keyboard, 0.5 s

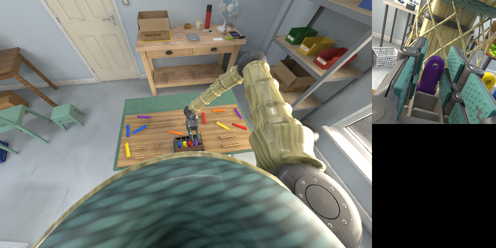R 58 715 355, 14 0 -99, -99 -4 -14, 26. Base. Head -15 57. Camera 848, 0 83 55, 100 0 0

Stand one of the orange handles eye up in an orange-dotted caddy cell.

> d3 r38 w4 i3 j2 z10
